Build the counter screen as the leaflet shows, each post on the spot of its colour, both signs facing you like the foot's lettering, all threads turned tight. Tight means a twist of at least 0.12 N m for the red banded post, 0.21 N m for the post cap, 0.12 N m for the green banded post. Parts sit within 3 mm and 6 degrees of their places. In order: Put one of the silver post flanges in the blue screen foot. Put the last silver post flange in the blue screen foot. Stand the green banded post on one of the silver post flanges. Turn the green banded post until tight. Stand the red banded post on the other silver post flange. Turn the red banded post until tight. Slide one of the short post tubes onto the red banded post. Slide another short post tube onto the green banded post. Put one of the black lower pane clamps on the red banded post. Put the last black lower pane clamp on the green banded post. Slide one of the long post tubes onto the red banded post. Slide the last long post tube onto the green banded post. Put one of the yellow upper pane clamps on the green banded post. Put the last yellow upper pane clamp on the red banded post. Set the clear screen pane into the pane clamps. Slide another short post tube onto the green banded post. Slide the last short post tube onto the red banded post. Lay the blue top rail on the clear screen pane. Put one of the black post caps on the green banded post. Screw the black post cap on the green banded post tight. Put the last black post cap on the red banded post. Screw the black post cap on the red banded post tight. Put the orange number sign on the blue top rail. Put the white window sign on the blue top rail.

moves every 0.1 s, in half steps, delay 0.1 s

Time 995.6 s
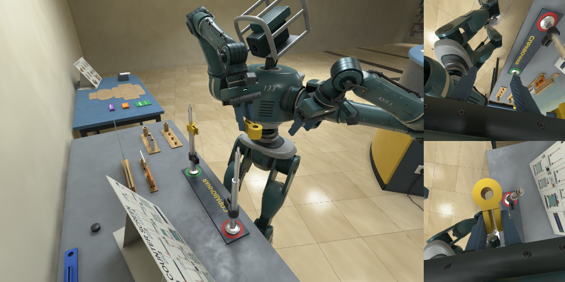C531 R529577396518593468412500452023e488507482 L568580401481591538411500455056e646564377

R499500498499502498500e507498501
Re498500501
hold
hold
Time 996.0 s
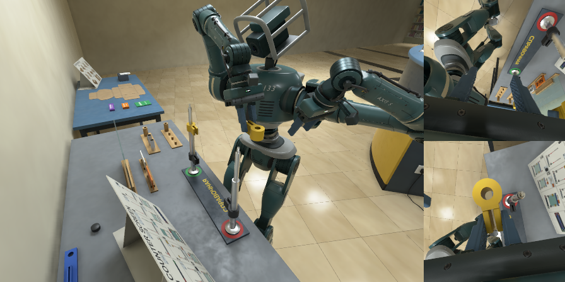C531 R529577396517593467411500455023e495505482 L568580401481591538411500455056e646564377

R472506491e473512493
R443514482500502500500e452522487
R430518477e442530484
R440518479e453528488
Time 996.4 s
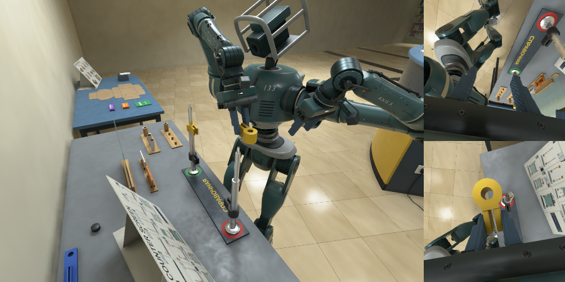C531 R522579393517593467411501455023e489508481 L568580401481591538411500455056e646564377

R466518487498500501500e474518492
R488518497e491506495
R500522500
R501526502
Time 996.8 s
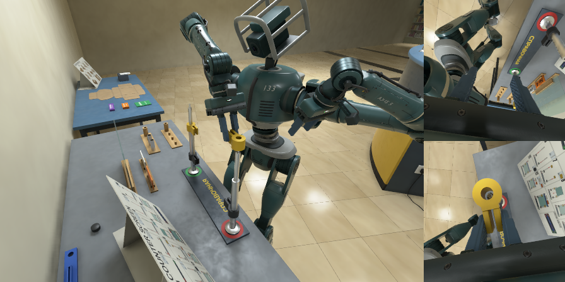C531 R515582391517593466411500455023e483512479 L568580401481591538411500455056e646564377

R500528500
R500524500
R503516501
R500506500
